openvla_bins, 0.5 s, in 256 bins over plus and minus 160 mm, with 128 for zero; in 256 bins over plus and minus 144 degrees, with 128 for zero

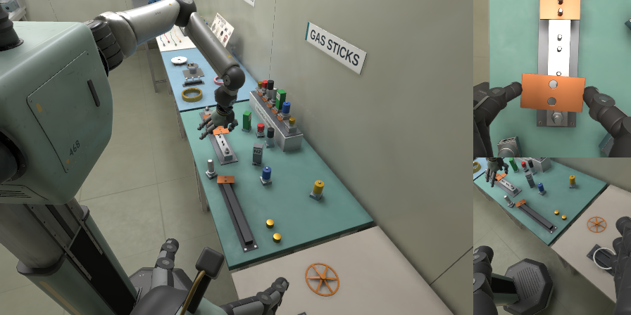R -22 149 337, 28 -8 96, 90 37 -23, 126, tips 0 -75 145, 23 74 147, 0 74 147, -23 74 147. L -68 -117 1146, -13 43 89, 96 -16 22, 64, tips 0 42 145, 23 -88 140, 0 -39 146, -23 -87 140. Base. Camera 798, 0 -75 -67

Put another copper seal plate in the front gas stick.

128 127 128 128 128 128 255 128 128 128 128 128 128 128 128 128 128 128 128 118 123 191 128 126 126 100 128 128 128 128 128 128 128 128 128 128 130 129 128 128 128
